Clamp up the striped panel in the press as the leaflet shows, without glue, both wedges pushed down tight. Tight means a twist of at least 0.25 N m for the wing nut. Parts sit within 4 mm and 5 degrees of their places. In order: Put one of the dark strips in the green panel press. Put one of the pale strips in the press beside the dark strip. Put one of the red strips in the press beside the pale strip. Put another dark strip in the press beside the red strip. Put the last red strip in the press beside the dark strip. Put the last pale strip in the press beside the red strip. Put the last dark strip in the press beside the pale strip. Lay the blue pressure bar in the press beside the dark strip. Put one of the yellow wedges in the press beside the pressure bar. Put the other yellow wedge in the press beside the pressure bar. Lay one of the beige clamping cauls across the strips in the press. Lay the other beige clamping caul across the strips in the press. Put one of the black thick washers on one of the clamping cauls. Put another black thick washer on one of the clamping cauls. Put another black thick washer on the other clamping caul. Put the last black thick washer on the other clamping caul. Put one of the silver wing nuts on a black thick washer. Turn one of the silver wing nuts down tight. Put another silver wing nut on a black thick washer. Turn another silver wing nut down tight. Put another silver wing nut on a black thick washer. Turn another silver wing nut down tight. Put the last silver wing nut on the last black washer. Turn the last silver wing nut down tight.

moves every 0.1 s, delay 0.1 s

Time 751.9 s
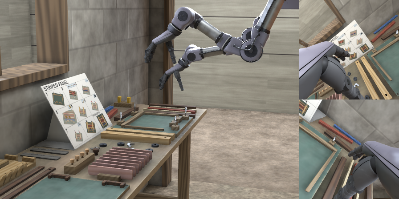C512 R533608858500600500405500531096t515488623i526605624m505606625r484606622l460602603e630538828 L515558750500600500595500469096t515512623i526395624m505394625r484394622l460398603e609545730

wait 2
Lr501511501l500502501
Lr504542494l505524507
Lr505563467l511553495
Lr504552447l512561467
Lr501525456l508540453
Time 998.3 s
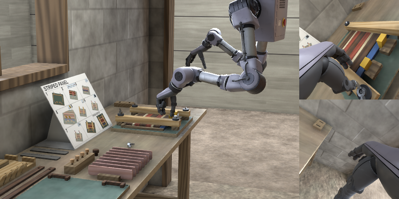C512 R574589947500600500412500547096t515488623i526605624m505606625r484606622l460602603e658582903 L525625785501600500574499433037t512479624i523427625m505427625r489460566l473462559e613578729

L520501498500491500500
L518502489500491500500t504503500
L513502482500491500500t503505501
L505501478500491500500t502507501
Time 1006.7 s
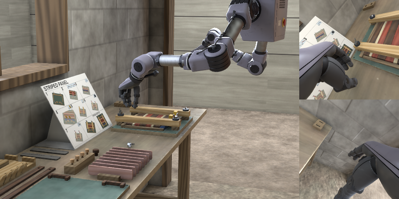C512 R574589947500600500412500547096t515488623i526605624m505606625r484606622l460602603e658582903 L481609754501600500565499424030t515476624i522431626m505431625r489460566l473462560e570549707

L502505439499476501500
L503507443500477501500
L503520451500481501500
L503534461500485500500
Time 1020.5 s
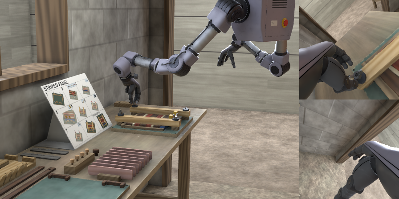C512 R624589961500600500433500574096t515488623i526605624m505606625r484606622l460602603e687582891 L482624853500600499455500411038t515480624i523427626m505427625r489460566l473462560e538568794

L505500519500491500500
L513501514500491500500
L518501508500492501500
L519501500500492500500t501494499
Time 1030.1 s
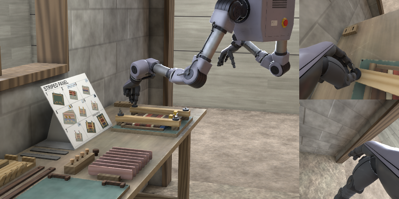C512 R624589961500600500433500574096t515488623i526605624m505606625r484606622l460602603e687582891 L483625848500600500539500408009t518465623i522436625m505444622r489460561l473463555e555580776

L500499501500516500500t495502500m500496502r500499497l500499498
L501500501500514499500i500503499m500496501r500499499
L501500500500514499500t494502500i500502499m500497501r500498500l500499500
L501500500500514500500r500499502l500500501
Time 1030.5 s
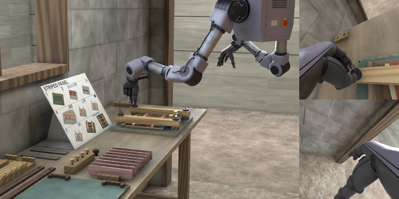C512 R624589961500600500433500574096t515488623i526605624m505606625r484606622l460602603e687582891 L482625849500600500517499401015t519468623i522437625m505439624r488459558l473462553e550577777

L501500500500513500500t496501501i500501500r500500503l500500502
L501500500500512499500t496499500l500500502
L502500500500512499500t495497500i500503500m500501500
L502500500t494498499i500503499r500500499l500499500
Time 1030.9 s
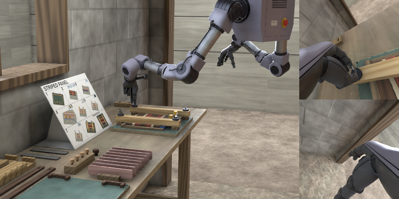C512 R624589961500600500433500574096t515488623i526605624m505606625r484606622l460602603e687582891 L482624849500600499499499400016t522468624i522436626m505438624r488459561l473461555e546575779

Lt494499500m500500501r500500499l500500499
Lt493500500i500502499m500499500l500501500
Lr500500501l500501501
L501500500500500500500t493501500i500501500m500499500r500500502
Ll500500502
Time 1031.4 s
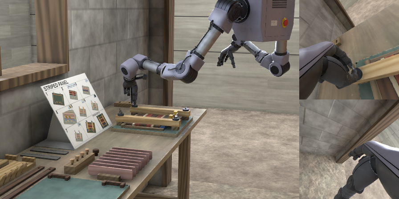C512 R624589961500600500433500574096t515488623i526605624m505606625r484606622l460602603e687582891 L482624849500600500496500400016t522468624i522436626m505438625r488459561l473462555e545574780

Lr500501502
hold
Lt494501500
L501500499500494499500t494502500i500500499m500499500r500500501l500500501
L502500499500484499500t494505500i500497499m500496500r500500502l500500502
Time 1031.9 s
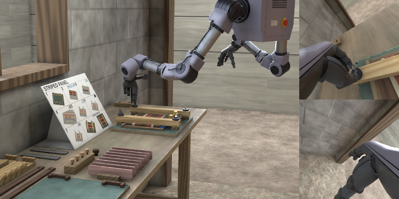C512 R624589961500600500433500574096t515488623i526605624m505606625r484606622l460602603e687582891 L482624849500600499498499400016t522468624i522436626m505437625r489460563l473462557e545574780

L502494499500483500500t494507501i500495500m500494501r500500503
L502487499500488500500t496507500m500494500l500501502
L500480500500494500500t498504500i500497500
L499476500500498500500
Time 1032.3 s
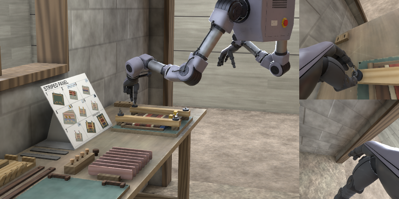C512 R624589961500600500433500574096t515488623i526605624m505606625r484606622l460602603e687582891 L483621848501600499519499402028t516475624i522431626m505431625r489460566l473462559e549576776

L499481500i500499500
hold
Li500501500
hold
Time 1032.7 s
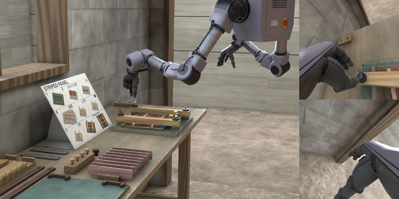C512 R624589961500600500433500574096t515488623i526605624m505606625r484606622l460602603e687582891 L482615848501600500520499402031t515476624i523430625m505430625r489460566l473463560e548575775

hold
B500503507
B500510521
B499518538
L498499497 B498525553
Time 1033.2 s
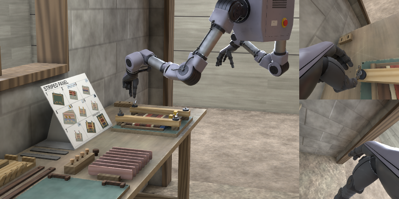C512 R619589960500600500431500573096t515488623i526605624m505606625r484606622l460602603e683582891 L481615844501600500522499403030t515476624i522431625m505430625r489460566l473463560e547575771

B497529562
B497531566
B498530564
B498527557
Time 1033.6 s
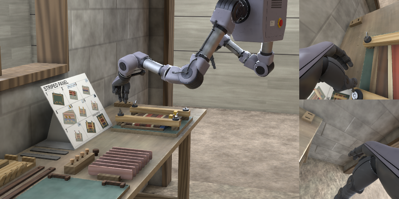C512 R585589944500600500419500559096t515488623i526605624m505606625r484606622l460602603e661582889 L470615805501600500540499408030t515476624i522431625m505430625r489460566l473463560e549575746

B498522547
B499515532
B500507516
hold
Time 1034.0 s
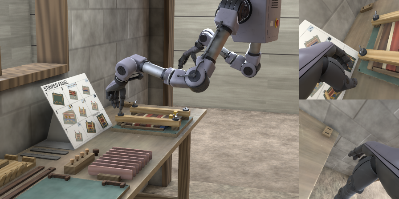C512 R560589927500600500412500547096t515488623i526605624m505606625r484606622l460602603e643582883 L467615772501600500552499415030t515476624i522431625m505430625r489460566l473463560e553575726

hold
hold
hold
hold
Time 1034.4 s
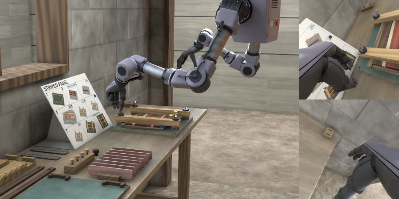C512 R560589927500600500411500546096t515488623i526605624m505606625r484606622l460602603e643582883 L467615772501600500553499415030t515476624i522431625m505430625r489460566l473463560e553575725

hold
L500499486500498500500
L500498471500497500500
L500497458500496500500
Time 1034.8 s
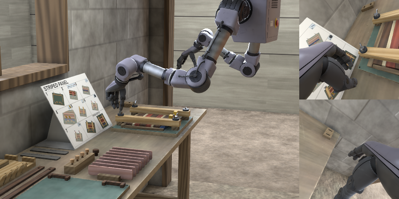C512 R560589927500600500411500546096t515488623i526605624m505606625r484606622l460602603e643582883 L467615770501600500554499416030t515476624i522431625m505430625r489460566l473463560e554574723

L500497452500495500500
L500497448500494500500
L500497445500494500500
L499498444501494500500
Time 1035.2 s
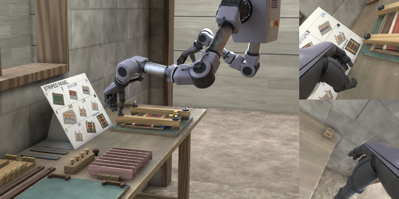C512 R560589927500600500411500546096t515488623i526605624m505606625r484606622l460602603e643582883 L467613750501600499560499420030t515476624i522431625m505430625r489460566l473463560e556564703

L499500445501494500500
L500501446500494500500
L500502445500494501500
L500503446500494501500
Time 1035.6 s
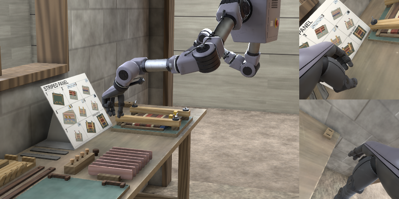C512 R560589927500600500411500546096t515488623i526605624m505606625r484606622l460602603e643582883 L466613725501600500567500426030t515476624i522431625m505430625r489460566l473463560e557545685

L500505447500494500500
L500516453500494500500
L500527463499496500500
L501535480499498500500
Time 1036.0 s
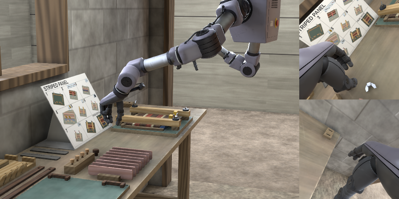C512 R559589926500600500411500546096t515488623i526605624m505606625r484606622l460602603e643582883 L466617702500600500573501432030t515476624i522431625m505430625r489460566l473463560e556535679

L500538493500499500500
L500532500
L500524501
L500513501
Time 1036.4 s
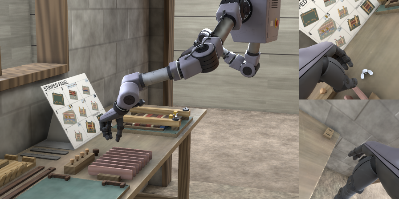C512 R560589927500600500411500546096t515488623i526605624m505606625r484606622l460602603e643582883 L466632697500600501575501434030t515476624i522431625m505430625r489460566l473463560e555549688

hold
hold
hold
hold
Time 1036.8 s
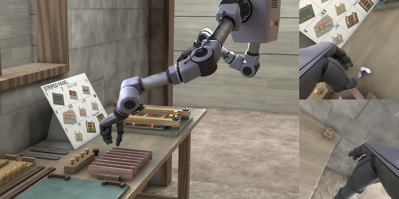C512 R560589927500600500411500546096t515488623i526605624m505606625r484606622l460602603e643582883 L466635697500600500575500434030t515476624i522431625m505430625r489460566l473463560e555552691

hold
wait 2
L509504504500499500500
L518508508500497499500
L517513508
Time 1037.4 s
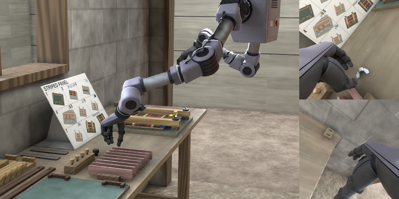C512 R559589927500600500411500546096t515488623i526605624m505606625r484606622l460602603e643582883 L469636698500600500576500435030t515476624i522431625m505430625r489460566l473463560e556551690

L509515505500499500500
L502512503
L501508501
L501504500
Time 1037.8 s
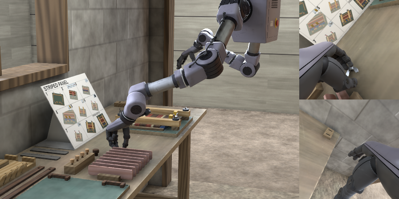C512 R560589927500600500411500546096t515488623i526605624m505606625r484606622l460602603e643582883 L472641700500600500577500436030t515476624i522431625m505431624r489460566l473463560e560554689

L502503500
L501503502m500499502
L499503503
L499503504i500499500m500498502
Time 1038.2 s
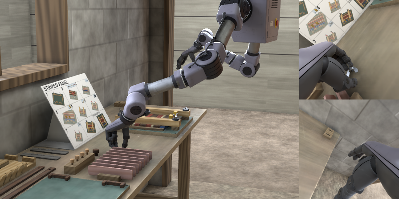C512 R559589926500600500411500546096t515488623i526605624m505606625r484606622l460602603e643582883 L471641700500600500577500436029t515476624i522431625m505433624r489460566l473463560e560554690

L499503505m500496502
L498503505m500496502
L498503504
L499504503m500497501
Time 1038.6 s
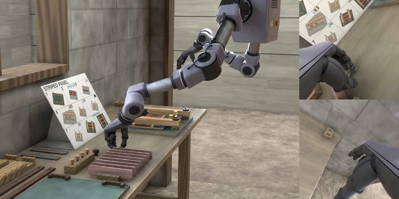C512 R559589927500600500411500546096t515488623i526605624m505606625r484606622l460602603e643582883 L470642702500600500577500436031t515476624i523430625m505430626r489460566l473463560e559556692

L498503503m500500499
L494500506m500501499
L493498508m500502499
L495499505
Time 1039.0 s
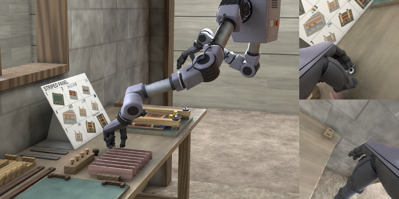C512 R560589927500600500411500546096t515488623i526605624m505606625r484606622l460602603e643582883 L469643704500600500577500436031t515476624i523430625m505430626r489460566l473463560e558558694

hold
L500500500
hold
L500500500500498500500
L499504501500491500500
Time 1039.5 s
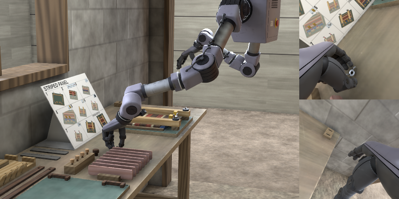C512 R560589927500600500411500546096t515488623i526605624m505606625r484606622l460602603e643582883 L468643705500600500577500436030t515476624i523430625m505431625r489460566l473463560e557559695

L498508502500486501500
L499506503500490501500
L499502501
L499500499500499500500
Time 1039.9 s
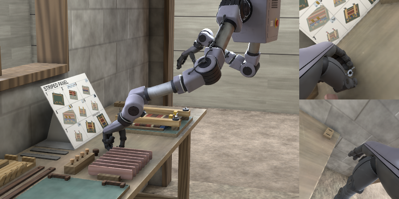C512 R560589927500600500411500546096t515488623i526605624m505606625r484606622l460602603e643582883 L467645706500600500585500447030t515476624i523430625m505431625r489460566l473463560e560561696

hold
hold
hold
hold
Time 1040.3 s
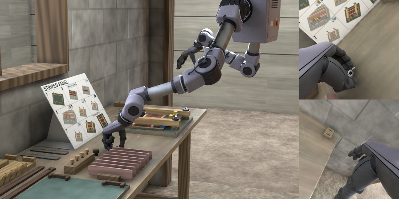C512 R560589927500600500411500546096t515488623i526605624m505606625r484606622l460602603e643582883 L467645706500600500586500448030t515476624i523430625m505431625r489460566l473463560e560561696

Lt500497500i500503500m500504500
Lt500496500i500504500m500505500
Li500504500m500505500
Lt500496500i500504500m500505500
Lt500497500i500504500m500505500
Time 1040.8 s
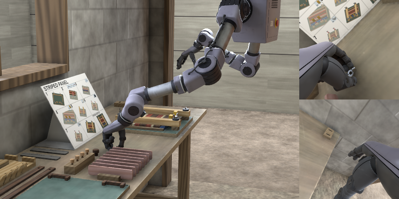C512 R560589927500600500411500546096t515488623i526605624m505606625r484606622l460602603e643582883 L467645706500600500586500448022t515472624i522434625m505436625r489460566l473463560e560561696

Lt500497500i500504500m500505500
Lt500497500i500505500m500505500
Lt500496500i500505500m500505500
Li500505500m500503500
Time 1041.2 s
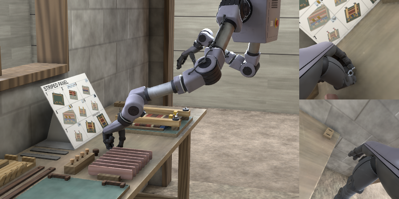C512 R560589927500600500411500546096t515488623i526605624m505606625r484606622l460602603e643582883 L467645706500600500586500448014t515469624i522439625m505441626r489460566l473463560e560561696

Lt500501500i500505500m500500499
Lt500498500i500501500m500502499
Lt501492498i500502499m500505498r500500499l500499499
Lt501486496i500504498m500507497r500500497l500500497
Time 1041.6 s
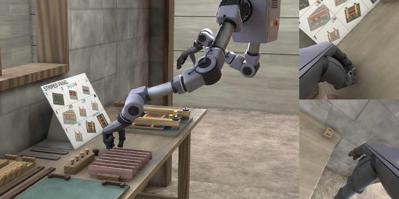C512 R560589927500600500411500546096t515488623i526605624m505606625r484606622l460602603e643582883 L467645706500600500585500448013t515470625i521442626m505442626r489460566l473463560e560561696

Lt501488497m500506498
L500492500m500506498r500500497l500500497
L499477500r500500497l500500498
L499461499m500507497l500500498
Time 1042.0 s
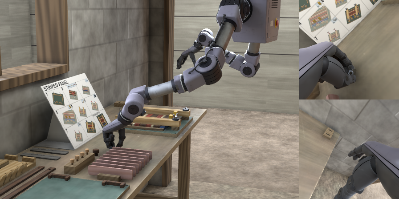C512 R560589927500600500411500546096t515488623i526605624m505606625r484606622l460602603e643582883 L467642706500600500586500448010t515468624i521442625m505442626r489460562l473463556e560560695

L500450499t501489497r500500497l500500498
L507449508500507500500t501487496i500506498m500508496r500499497l500500498
L517456521500518500500t501486496l500499498
L527470534501527499500t501485495m500509496r500499497l500499498
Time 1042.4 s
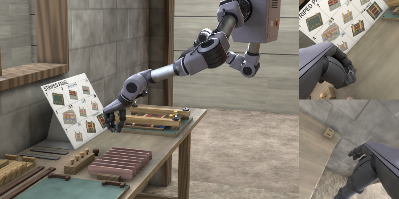C512 R560589927500600500411500546096t515488623i526605624m505606625r484606622l460602603e643582883 L469621708499600499581500442010t515468624i521442625m505443626r488459559l473463554e562543681

L534485542501533499500r500499498
L538495546501537499500l500499498
L539498546501538499500r500499499
L538499546501538500500
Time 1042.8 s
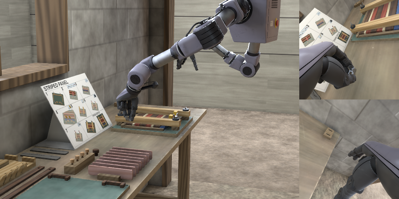C512 R560589927500600500411500546096t515488623i526605624m505606625r484606622l460602603e643582883 L484615726500600499543499410009t515467624i521442625m505443626r488458556l473461552e556525676

L538500547501539500500
L537502546501539499500
L535503544500537499500
L532503540500533500500
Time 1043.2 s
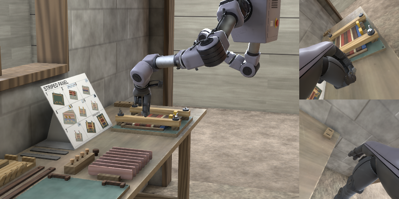C512 R560589927500600500411500546096t515488623i526605624m505606625r484606622l460602603e643582883 L501616745500600500487500401009t515467624i521442625m505443626r488458556l472461551e561541681

L526503533501527500500
L517502523501519499500
L507500511500509499500
L501500503
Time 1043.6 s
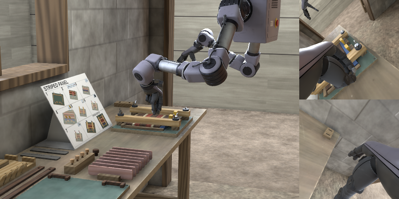C512 R560589927500600500411500546096t515488623i526605624m505606625r484606622l460602603e643582883 L511617758500600500455500411009t515467624i521442625m505443626r488458556l472461551e565561694

hold
hold
hold
B500500499
B498498493
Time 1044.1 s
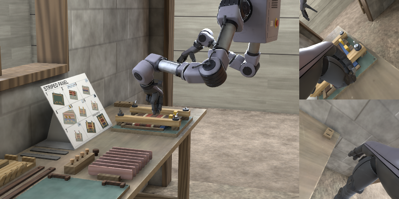C512 R560589927500600500411500546096t515488623i526605624m505606625r484606622l460602603e643582883 L511617758500600500454500411009t515467624i521442625m505443626r488458556l472461551e565563696

B494496483
B490495471
B486493459
B483491448
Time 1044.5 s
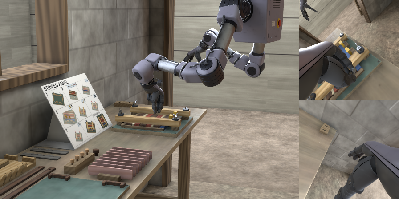C512 R572589931500600500415500552096t515488623i526605624m505606625r484606622l460602603e650582883 L512617765500600500448500415009t515467624i521442625m505443626r488458556l472461551e563563699

B480489440
B477489434
B475488427
B474487424
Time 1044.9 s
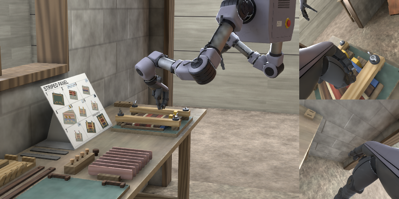C512 R608589938500600500426500567096t515488623i526605624m505606625r484606622l460602603e674582877 L518617787500600500433500426009t515467624i521442625m505443626r488458556l472461551e556563712

B474487424
B475488425
B476488427
B478489434
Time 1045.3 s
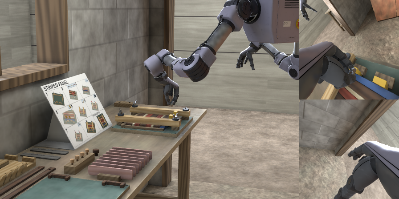C512 R654589938500600500443500582096t515488623i526605624m505606625r484606622l460602603e705582863 L532617811500600500418500443009t515467624i521442625m505443626r488458556l472461551e551563729

Lt500486496r500499500l500499500 B479489440
B483491450
B486493458
B491495471
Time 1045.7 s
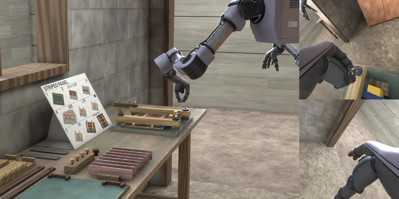C512 R688589930500600500458500591096t515488623i526605624m505606625r484606622l460602603e726582847 L546617827500600500409500458010t515467624i521443625m505443626r488457556l472460551e550563744

B495497483
hold
hold
L498506498 B500500500
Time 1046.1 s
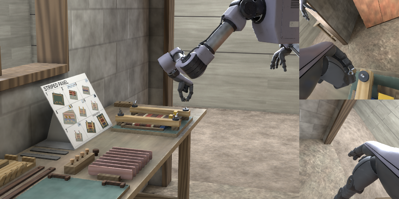C512 R696589928500600500462500593096t515488623i526605624m505606625r484606622l460602603e732582841 L549617831500600500407500462010t514467624i521443625m505443626r488457556l472460551e550563749

L499511497
L501508498
hold
L499500500
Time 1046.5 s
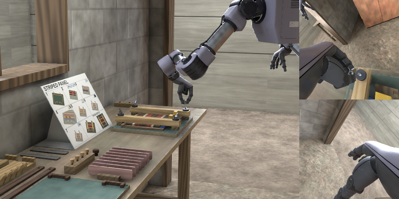C512 R696589928500600500463500593096t515488623i526605624m505606625r484606622l460602603e731582841 L549620830500600500407500462010t514467624i521443625m505443626r488457556l472460551e552564749

hold
hold
hold
L502503495
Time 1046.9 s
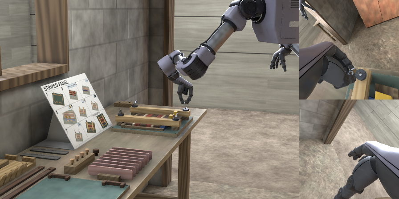C512 R696589928500600500463500593096t515488623i526605624m505606625r484606622l460602603e731582841 L549620830500600500407500462010t514467624i521443625m505443626r488457556l472460551e552564748

L505506490
L504506492
L501505498
L500504501
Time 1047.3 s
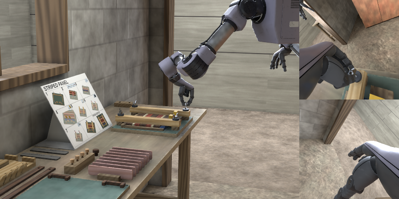C512 R696589928500600500463500593096t515488623i526605624m505606625r484606622l460602603e731582841 L550622827500600500407500463010t514467624i521443625m505443626r488457556l472460551e552563746

L500503500t502486495
L500503500
L500503500
L500502500
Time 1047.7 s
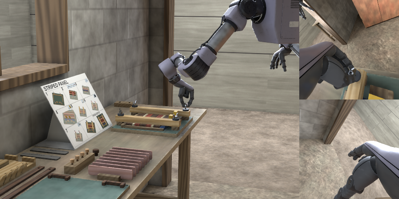C512 R696589928500600500463500593096t515488623i526605624m505606625r484606622l460602603e731582841 L550624827500600500407500462009t515467624i521443625m505443626r488457556l472460551e553565746

L500502500
hold
hold
L500500500
hold
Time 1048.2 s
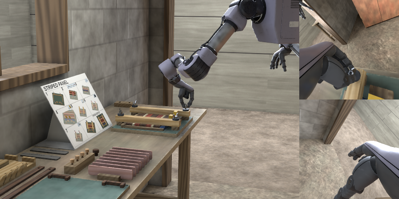C512 R696589928500600500463500593096t515488623i526605624m505606625r484606622l460602603e731582841 L550624827500600500407500462009t515467624i521443625m505443626r488457556l472460551e554565746

hold
L500501500
L500502500
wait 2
Lt501493498i500503499m500504498
Lt499500500i500501500m500501500
Lt500501500i500499500m500499500
hold
Lt500500499i500498500m500499500
